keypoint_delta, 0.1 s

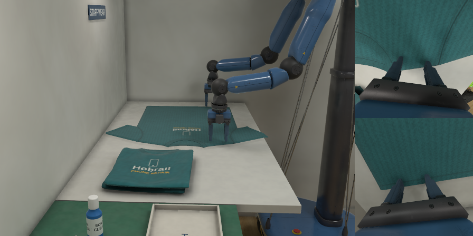R 207 533 2191, 0 100 0, -100 0 4, 56. L 180 532 1568, 0 100 0, 100 0 -4, 56. Base. Camera 559, 0 27 96, 100 0 0

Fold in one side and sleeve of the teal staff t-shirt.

R500509499500501500500501500 L500510502500500500500499500 B500500500
